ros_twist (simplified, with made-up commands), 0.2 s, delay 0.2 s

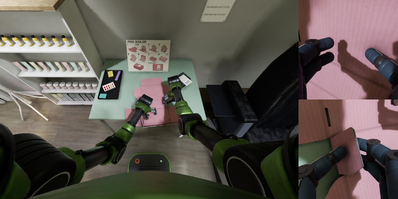R 572 -148 63, -22 39 -90, -7 91 41, 6, tips 0 -11 146, 12 15 146, -12 10 147. L 480 -18 35, 8 -46 -89, -12 88 -46, 44, tips 0 33 146, 12 -28 146, -12 -28 146. Base. Head 0 60. Camera 97 1 936, 50 0 -87, 0 -100 0

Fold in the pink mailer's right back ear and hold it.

right_twist: {linear: {x: 0.000, y: 0.000, z: 0.000}, angular: {x: 0.00, y: 0.00, z: 0.00}}
right_gripper: {position: 0.000}
right_thumb: {thumb_x: 0.000, thumb_y: 0.091, thumb_z: -0.040}
right_index: {index_x: 0.000, index_y: -0.054, index_z: -0.024}
right_middle: {middle_x: 0.000, middle_y: -0.041, middle_z: -0.029}
left_twist: {linear: {x: 0.000, y: 0.000, z: 0.000}, angular: {x: 0.00, y: 0.00, z: 0.00}}
left_gripper: {position: 0.044}
left_thumb: {thumb_x: 0.000, thumb_y: -0.006, thumb_z: -0.001}
left_index: {index_x: 0.000, index_y: 0.000, index_z: 0.000}
left_middle: {middle_x: 0.000, middle_y: 0.000, middle_z: 0.000}
cmd_vel: {linear: {x: 0.000, y: 0.000}, angular: {z: 0.00}}
head: {pan: 0.00, tilt: 0.00}
